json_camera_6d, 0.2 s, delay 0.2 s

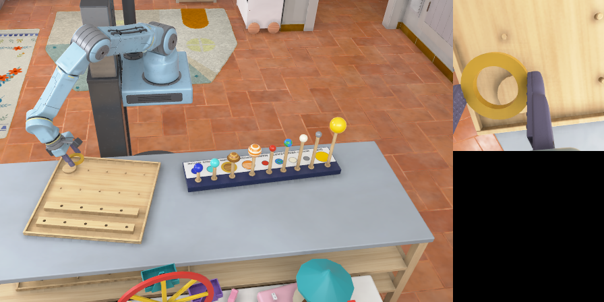R -564 42 1653, 37 73 58, -6 64 -77, 59. Camera 1199, 5 -76 -65
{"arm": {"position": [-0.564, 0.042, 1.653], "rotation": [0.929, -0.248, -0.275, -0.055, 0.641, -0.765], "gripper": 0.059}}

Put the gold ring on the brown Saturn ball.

{"arm": {"position": [-0.465, 0.030, 1.634], "rotation": [0.928, -0.249, -0.276, -0.055, 0.643, -0.764], "gripper": 0.049}}
